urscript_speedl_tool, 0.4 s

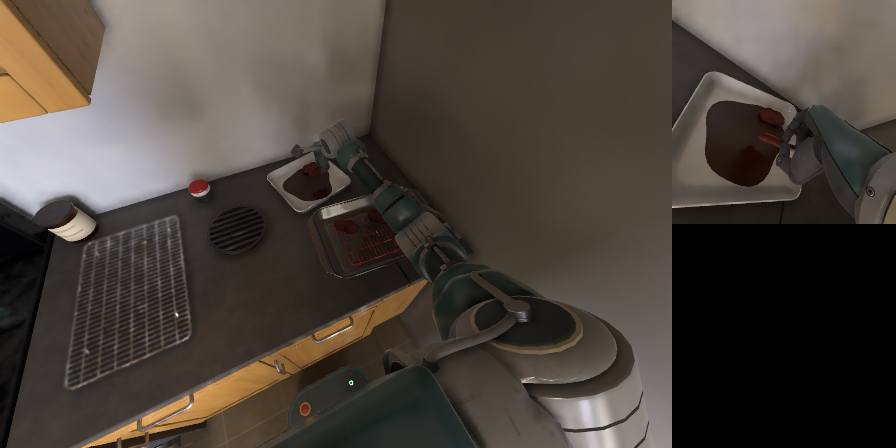R -48 562 613, -1 100 3, -34 -4 94, 0, tips 18 42 105, 19 57 107, 6 45 63, -10 43 56, -22 42 51. Base. Head -25 55. Camera 1551, 0 82 57, 100 0 0

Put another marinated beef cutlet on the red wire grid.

speedl(in_tool([-0.034, -0.080, -0.031, 0.02, 0.00, 0.30]), a=5)
rq_move(254)
set_thumb([0.000, 0.000, 0.000])
set_index([-0.001, -0.003, 0.000])
set_middle([0.000, 0.000, 0.000])
set_ring([0.000, 0.000, 0.000])
set_little([0.000, 0.000, 0.000])
set_base([0.000, 0.000, 0.000])
set_head([0.00, 0.00])
